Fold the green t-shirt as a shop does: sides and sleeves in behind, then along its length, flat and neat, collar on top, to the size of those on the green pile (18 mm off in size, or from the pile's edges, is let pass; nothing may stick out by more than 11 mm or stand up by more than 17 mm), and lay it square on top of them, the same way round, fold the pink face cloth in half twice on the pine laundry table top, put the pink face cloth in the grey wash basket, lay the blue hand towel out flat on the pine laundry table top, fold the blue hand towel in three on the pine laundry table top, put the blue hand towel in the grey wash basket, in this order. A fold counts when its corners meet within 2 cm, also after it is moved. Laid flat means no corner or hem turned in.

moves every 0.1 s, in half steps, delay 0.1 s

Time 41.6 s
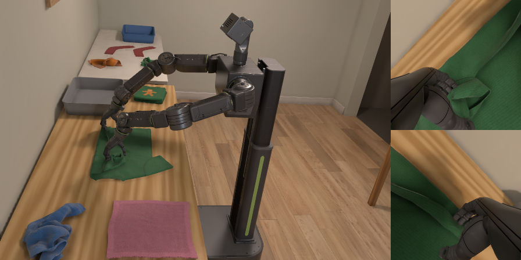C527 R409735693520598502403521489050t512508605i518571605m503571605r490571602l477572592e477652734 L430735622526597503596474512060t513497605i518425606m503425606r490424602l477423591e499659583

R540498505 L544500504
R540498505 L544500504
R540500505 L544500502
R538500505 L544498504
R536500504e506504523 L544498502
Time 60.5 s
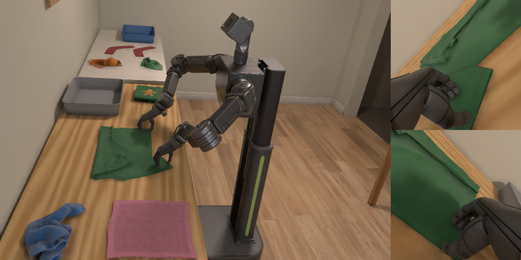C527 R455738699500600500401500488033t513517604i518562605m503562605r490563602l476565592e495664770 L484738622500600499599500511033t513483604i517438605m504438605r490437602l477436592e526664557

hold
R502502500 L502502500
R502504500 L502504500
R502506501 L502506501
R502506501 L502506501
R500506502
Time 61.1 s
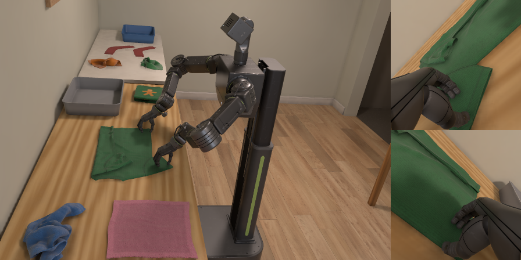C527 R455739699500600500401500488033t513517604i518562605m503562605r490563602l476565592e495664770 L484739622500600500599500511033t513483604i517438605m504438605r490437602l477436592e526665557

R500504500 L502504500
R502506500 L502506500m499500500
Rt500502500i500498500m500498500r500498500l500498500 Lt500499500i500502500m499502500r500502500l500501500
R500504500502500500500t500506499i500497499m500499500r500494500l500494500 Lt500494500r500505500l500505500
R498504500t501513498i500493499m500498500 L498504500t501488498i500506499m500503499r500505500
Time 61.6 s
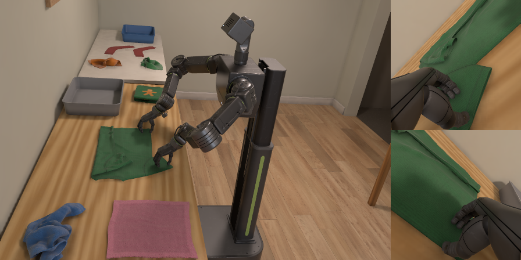C527 R455740699499600499401499488032t513517604i517562605m503561605r490562602l476564592e495665770 L484740622500600499599500511032t512483604i517438605m503438605r490438602l476437592e526665557

R498504500t501518496i500490498m500496499r500495500l500495500 L498504499t502482496i500509498m500505499r500504500l500504500
R498504500m500496499 L498504499t502484496i500509498m500505499r500503500l500503500
R498504500t501510497i500493499m500495500r500496500l501496500 L498504499t501489497i500507499m500505500r500503500l500503500
Ri500495499r500496500l501496500 Li500505499m500504500r500504500l501504500
R500502500t500504499i500495499m500497500r500496500l500496500 L498502500t500496499i500505499m500503500r500504500l501504500
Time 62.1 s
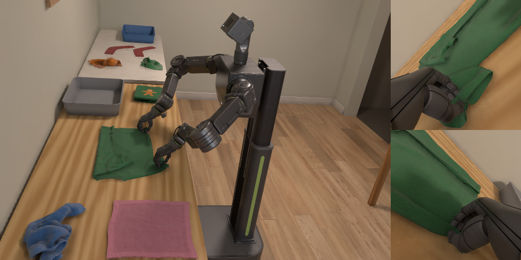C527 R454740699499600500401499488006t514535600i518552603m504555604r490555602l477557592e494665769 L483740621500600500599500511005t514464600i517447603m503445604r490445602l476443592e525665557

R498504500i500495499m500497500r500497500l500497500 L498502500m500503500r500504500l500504500
Rt500504499 L498504500t500497499i500504499
R498504500i500495499m500497500r500498500l500498500 L498504499i500504500m500502500r500502500l500502500
R498504500t500506498r500498500l500498500 L498504499t500496499i500504500
R496504501i500495499l500498500 L496504499m500502501r500502500l500502500
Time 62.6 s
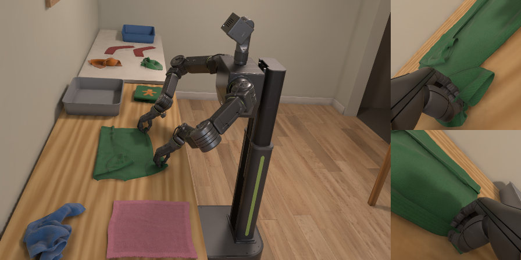C527 R453740699499600500401499488002t514535601i518549603m504551603r490550602l477552592e494665769 L482740621500600500599500511001t514463600i517451603m503449603r490449602l477448592e525665557

Rm500498500r500498500l500498500 Lt500494498i500504499
R496504499t500507498i499495499 L496504499i500505499m500502500r500502500l500502500
R496504499l500498500 L496504499t500493498m500502500r500502500l500502500
Rt501508497i499495499m500499500r500499500 L496504499
R496506501i500494499m500498500r500499500 L496504499t501492497i500505499
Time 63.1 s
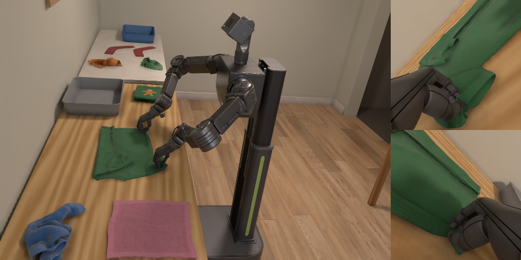C527 R452740699499600500401499488001t514535602i517548604m504549603r490548602l477549592e494665769 L482740621500600500599500511000t514464601i517452604m503452603r490452602l477451592e525665558

R496506501t501509497l500499500 L496504499t501491497m500501500r500501500l500502500
Rr500499500 Li500506498m500502500r500501500
R498504500t501510496i500494498m500498500r500498500l500498500 Lr500502500
Rt501511496 L498504500t501490496i500507498
R500506500i500493498 Ll500501500
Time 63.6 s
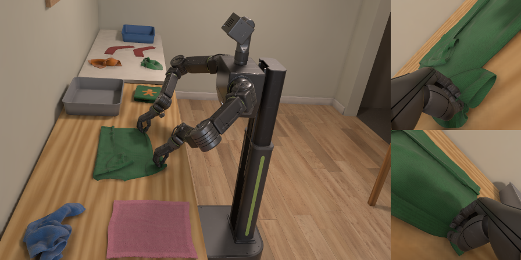C527 R452740699499600500401499488000t514535602i518547604m504548604r490546602l477548592e493664768 L481740621500600500599500511000t514464602i518452604m503453604r490454602l476453592e525665558

Rr500499500 Li499507498
Rt501511496m500498500r500499500l500499500 Lm500502500r500501500
Rt501512495
Ri499493497m500498499r500499500
Ri499492497m500498499 Lt501489496i500507498l501501500
hold
Lm501502499
Lt501488495i499508497r500501500l500501500
L500504500m500503499
R500502502499500496500 L496494499500498498500
R498498500501500494500 L491482498501498496500i500508497
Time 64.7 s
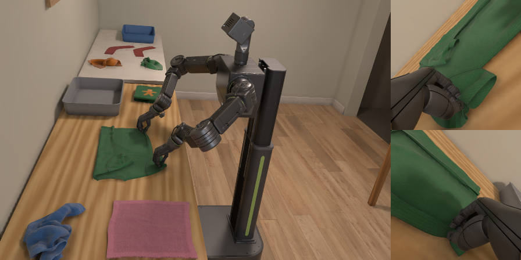C527 R452740699499600500401499488000t514535602i517547604m503547604r490544602l476546592e493664768 L481740621500600500599500511000t513464602i517452605m504454604r490456602l477455592e525665558

R496494501501500494500 L487472499501500494500
R498490499502500491500 L487464499502500491500i500509497
R498488499502500491500 L485462499502500491500r500501500
R496486499502500489500l500499500 L481462498502500491500
R494488499502500489500 L476462495502500489500l500501500
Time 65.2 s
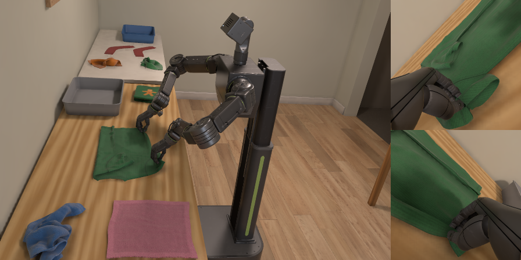C527 R451738699505600501401505488000t514535602i517548605m503547604r490544602l476546592e492663768 L478734621505600501599495512000t513463602i518452605m503454604r490457602l477455592e524661557

R490488500501500487500 L470462495501500487500
R488488501503500485500 L464462494501500485500
R485488499502500483500 L457462494501500485500
R483488498502500481500 L451464493501500485500e474464512
R481490496501500479500 L447466492502500483500
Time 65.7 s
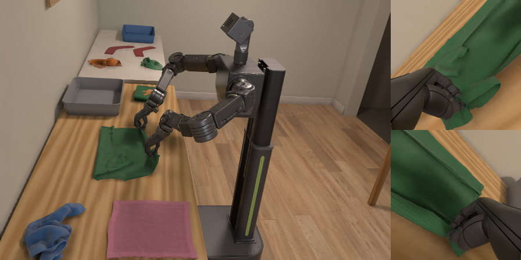C527 R448736699516599502402516489000t514535602i517548605m503547604r490544602l476545592e490659766 L471726620515599502598485512000t513463602i518452605m503454604r490458602l477456592e521655557

R481492496503500479500 L441470493502500481500
R481492498503500477500 L438472492504500481500
R481494498503500477500 L434478491502500481500
R479496499502500475500 L434486491502500481500
R481498496503500477500 L434496491502500481500
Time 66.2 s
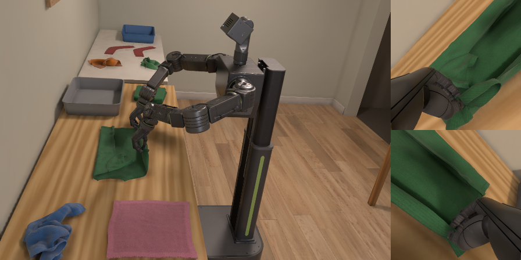C527 R444734698533594504406533489000t514535602i517548605m503547604r490544602l476545592e487657761 L458719618529595503595470512000t513463602i518452605m503454604r490458602l477456592e514649562

R481500496503500477500 L437506492504500481500
R483502498503500479500 L440516492504500483500
R485502499503500479500 L445522493502500483500
R487502499504500481500 L453524493501500485500
R487502499502500483500 L457524494501500485500t502488495
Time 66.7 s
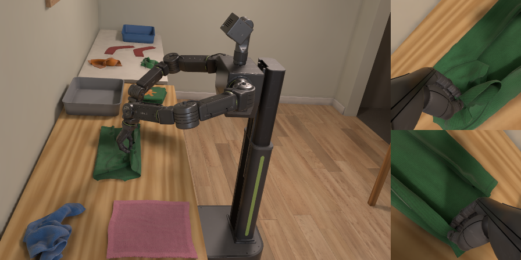C527 R440734697550587506414550490000t514535602i517548605m503547604r490544602l476545592e483658754 L443721616544590505589456511000t513463602i518452605m503454604r490458602l477456592e505651573

R489504498503500485500 L464526494501500487500
R491504498503500485500 L468528495501500487500
R492504500503500485500 L472530496502500489500
R494504499501500485500e489502462 L474528496500500492500
R494504499501500487500 L479530497500500492500m501503499
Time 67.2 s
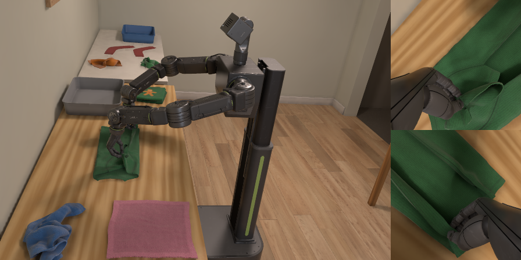C527 R438735697561579507421561491000t514535602i517548605m503547604r490544602l476545592e481660746 L435727615554584507583446510000t513463602i518452605m503454604r490458602l477456592e498657585

R494502499502500489500 L483526496500500492500
L491518498
R500500500
hold
R502498500500500500500
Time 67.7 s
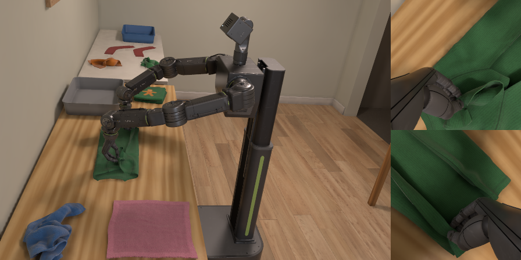C527 R436736697566574508426567491000t514535602i517548605m503547604r490544602l476545592e480660741 L431732614559581507580441510000t513463602i518452605m504454605r490458602l477456592e495661595

hold
hold
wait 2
L504498501
L506498501
hold
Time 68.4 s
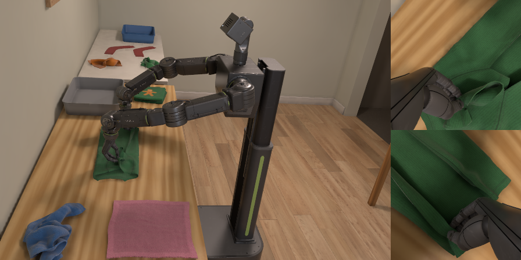C527 R436736697567574508426567491000t514535602i517548605m503547604r490544602l476545592e480660741 L431732614558581507580441510000t513463602i518452605m504454605r490458602l477456592e495661595

hold
hold
R498498500 L500498500
R494500499 L494500499500500502500
R487500499 L489500496499500504500
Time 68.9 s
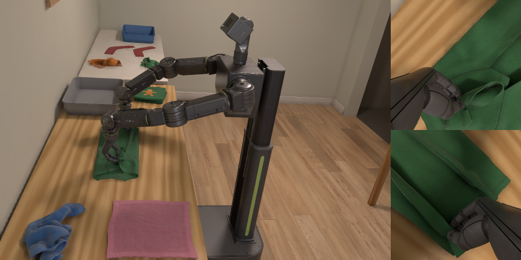C527 R436736697567574508426567491000t514535602i517548605m503547604r490544602l476545592e480660740 L431732614558581507580441510000t513463602i518452605m504454605r490458602l477456592e495661595

R483500498 L485502495499500506500
R481498496 L485502495500500508500
R481498498 L485502497500500508500
R483500498 L487500497499500506500
R487500499 L489500498499500506500
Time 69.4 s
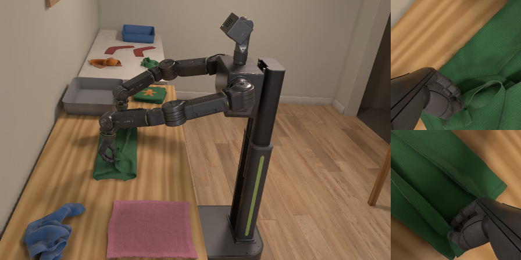C527 R431736696567574508426567491000t514535602i517548605m503547604r490544602l476545592e479662735 L427733613554584507583445510000t513463602i518452605m504454605r490458602l477456592e494662598

hold
hold
R502498500 L504496499
hold
hold
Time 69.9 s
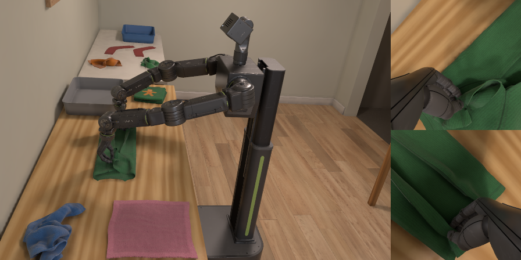C527 R430736696567574508426567491000t514535602i517548605m503547604r490544602l476545592e479662732 L425733613553585507584447510000t513463602i518452605m504454605r490458602l477456592e493663600

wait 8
R504498501499500506500t501511496i500492497 L504498501499500504500
R504498501499500513500t500509497i500493498 L506498501498500509500t501494498i499506498m500501499r500498500l500498500
R505496503498498519500t500505498i500495498m500500501r500501500l500502500 L508498500497500513500t500504500i500500499m500497500r500493500l499493500
R506496501497500521500t499497501i499500500m500503501r500505500l500505500e502480536 L509498502497500515500t500508502i500498500m500496501l500493500e511488460
R506496501497500523500t499490502i499506500m500507501r500509500l500509500 L508500500498500517500t500514502i500493500m500491501r500493500l500491500e512488462
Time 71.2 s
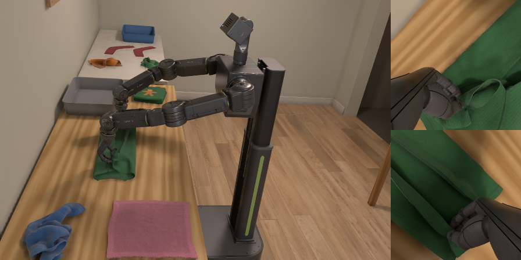C527 R430736696562578508422562491000t514535603i518548605m503547604r490544602l476545592e479661737 L425733613549587506586451511000t513463603i518452605m504453604r490455602l477454592e495662596

R506498501496500526500t499492502i500504501m500504501r500507500l500505500 L507500503498500517500t500509502i500495501m500495501r500495500l501495500e511488469
R506498501496500528500t499489501i500507500m500506500r500508500l500508500 L507498503498500519500t500509501i500493501m500493500r500492500l501494500
R506498501497500530500t500496500i500502500m500502500r500503500l501504500 L507498503497500523500t500502500i500498500m500499500r500496500l500497500
R509498502495500532500t500495500i500504500m500504500r500504500l501506500 L506498501498500527500t500504500i500495500m500496500r500494500l500494500
R509498502496500534500t500499500i500501500m500502500l500502500 L507496503497500530500t500501500i500499500m500499500r500498500l500498500
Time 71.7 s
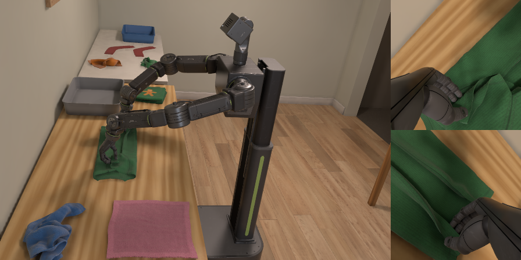C527 R430737696544589506411545490018t512524605i518554605m503554605r490555602l477556592e480656746 L425734613536593503593464511020t513477605i518445606m504444605r490445602l477444592e498659586

R511498502494500536500t500498500i500503500m500503500r500503500l500503500 L505496503497500531500t500504500i500496500m500496500r500495500l500495500
R508498500495500538500t500498500 L505498505496500534500t500502500i500499500m500498500r500499500l500498500
R508500500495500538500 L503500505496500536500t500504500i500497500m500497500r500497500l500496500
R506500501495500538500 L501500506496500536500
R500500500495500538500 L493500504496500536500t500502500
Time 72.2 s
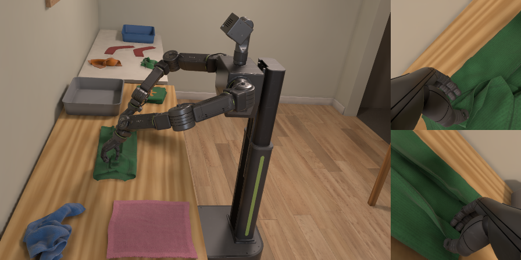C527 R430737696517598502402517488023t512522604i518557605m503557605r490558602l477559592e483655755 L425734614511599500599489512027t513480605i518441606m504441605r490441602l477439592e502657578

R489498498495500538500 L480500503496500534500
R477498497496500534500 L467502500497500531500e500520508
R470498495496500528500 L459502500498502525500
R468500495497500521500 L458502498499502521500
R472500496497500515500 L462502497497500515500
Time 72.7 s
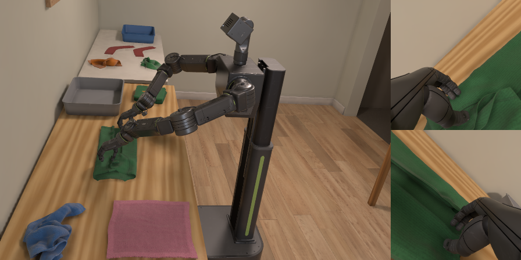C527 R426737696490600499401490488024t512521604i518558605m503558605r490558602l477559592e486659758 L419734614486599498598514512030t513482605i518440606m504440605r490439602l477437592e504661577

R477500497499500513500 L468500495498500511500
R481498496 L470498497498500509500
R483500498499500506500 L474500496499500506500
R483500498499500504500 L476500495499500506500
R485500499499500504500 L476498495
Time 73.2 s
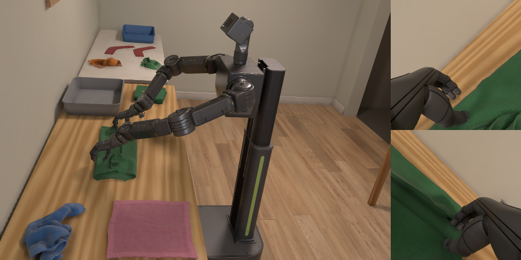C527 R420737695482598498402482488024t512521604i518558605m503558605r490558602l477559592e485662756 L411735613478598497597522511030t513482605i518440606m504440605r490439602l477437592e502664581

R487498499 L478498495
R491498498 L486498495
hold
hold
hold
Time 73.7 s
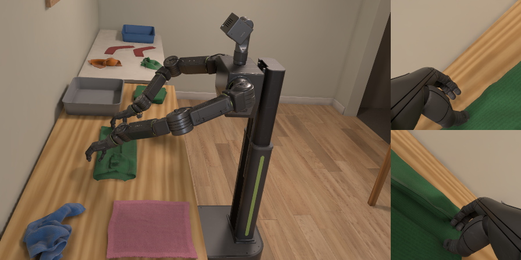C527 R417737695480598498403480488024t512521604i518558605m503558605r490558602l477559592e485662755 L406735612477597497597524511030t513482605i518440606m504440605r490439602l477437592e500665584

hold
L502498501
R502498501
L500498502
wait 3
R504480499501500498500 L510478500501500498500
R506462499501500494500 L518458498503500493500e498464482
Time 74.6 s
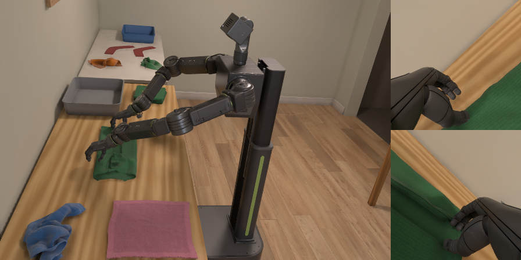C527 R417737695480598498403480488024t512521604i518558605m503558605r490558602l477559592e485662755 L406735612476597497596524511030t513482605i518440606m504440605r490439602l477437592e500665585

R508446500502500489500 L528446495502498489500
R511440502501500487500i500501500m500501500r500501500l500501500 L538452497501500487500
R515434505503500485500 L553460498503500485500
R522432505503500485500t500498500i500502500m500502500r500502500l500502500 L565468497502500483500
R530434507501500485500 L579476496502500483500
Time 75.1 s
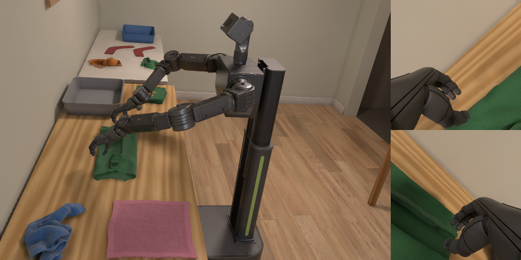C527 R419726695487599499401487488025t512521604i518558605m503558605r490559602l477560592e484654757 L412725612483599498598517512030t513482605i518440606m504440605r490439602l477437592e502657578

R537438510501500487500t500497500i500502500m500502500r500502500l500502500 L590482497502500483500e532472453
R542446513502500489500m500502500l500502500 L596486498502500483500e534474455
R542454513502498489500t500498500i500502500m500502500r500502500l500503500 L594490496503500485500e537480456
R540464511t500498500m500502500e511470520 L586494498501500487500e534488463
R536472512501500494500 L576498498502500491500e533494467
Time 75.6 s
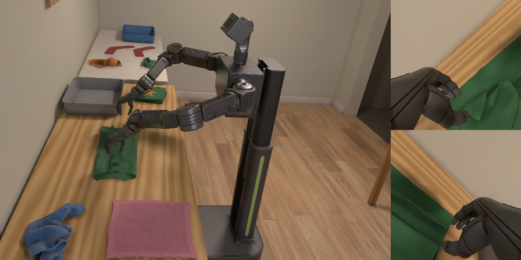C527 R427713697497600500401497488030t512518604i518561605m503561605r490561602l477563592e487645763 L432721611495600499599505512030t513482605i518440606m504440605r490439602l477437592e510651567

R524482507 L551498500501500494500
hold
L508500500
hold
hold
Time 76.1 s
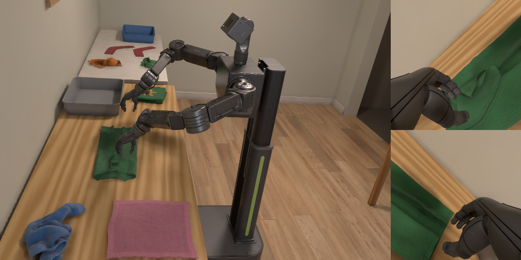C527 R431710699499600500401499488033t512517604i518562605m503562605r490562602l477564592e489642766 L442721611499600500599501512030t513482605i518440606m504440605r490439602l477437592e515650562

L498500500499502506500t500502500i500498500m500498500r500498500l500498500
L496502501498502511500
L492504502499500515500t500506500i500494500m500494500r500494500l500495500
L491506504499500515500t500502500i500499500m500498500r500499500l500499499
L488508503498500517500t500506500i500494500m500494500r500494500l500494499
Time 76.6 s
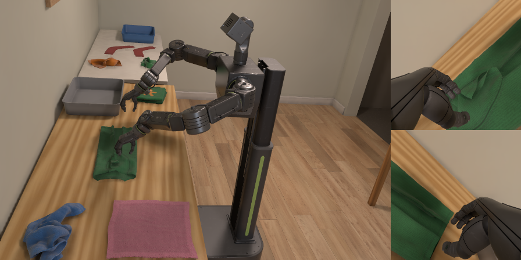C527 R431710699500600500401499488033t512517604i518562605m503562605r490562602l477564592e489642766 L441722611495600499599505512035t513484605i518437606m504437606r490436602l477434592e515651562

L488512503498500517500t500501500i500499500m500499500r500499500l500499500
L488516503498500519500t500507500i500493500m500494500r500493500l500493500
L488518503498500519500t500501500i500499500m500499500r500499500l500499500
L486522501497500521500t500506500i500494500m500494500r500494500l500494500
L484526502497500521500t500502500i500498500m500498500r500498500l500499500
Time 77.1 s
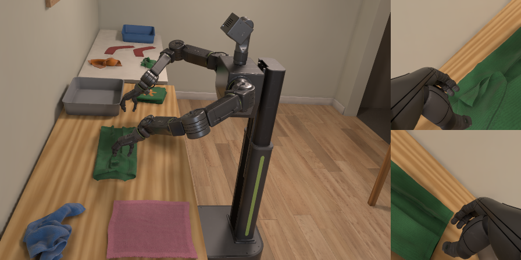C527 R431710699500600500401499488033t512517604i518562605m503562605r490562602l477564592e489642766 L437725611481598498598519512047t512491605i518431606m504431606r490430602l477428592e515656563

L482536500497500521500t500507500i500493500m500493500r500493500l501496500
L479540499498500519500t500508500i500492500m500492500r500492500l501495499e492536518
L471530499499500515500
L462516497l500496498
L454504497l499497499
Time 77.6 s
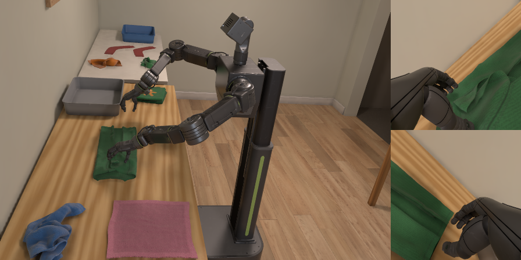C527 R431710698500600500401499488033t512517604i518562605m503562605r490562602l477564592e489642766 L431732611467594496594533511065t512499605i518422606m503422606r490421603l477422591e514664566

L449500494t500501500
L447496494
L449496494
L453496495e472496531
L455496494
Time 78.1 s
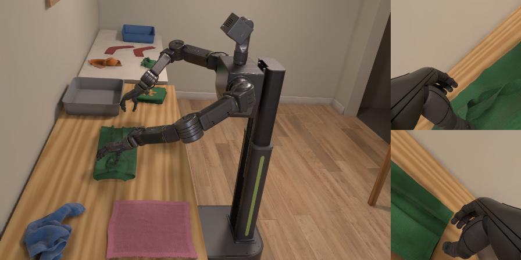C527 R431710699500600500401499488033t512517604i518562605m503562605r490562602l477564592e489642766 L420733610466594496593534511068t512501605i518421606m503421606r490420602l477419590e509665571

L457496494
L462496495
L464496496
L468498495
L470500497
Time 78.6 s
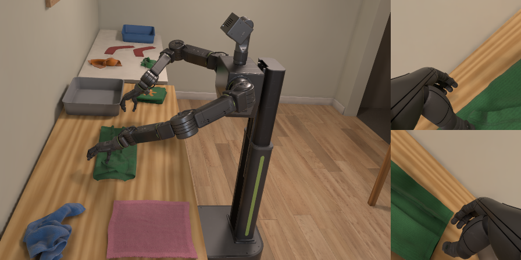C527 R431710699500600500401499488033t512517604i518562605m503562605r490562602l477564592e489642766 L410733608466594496593534511068t512501605i518421606m503421606r490420602l476419590e504665577

L473500498
L475500498
L477500497
L485500497
hold
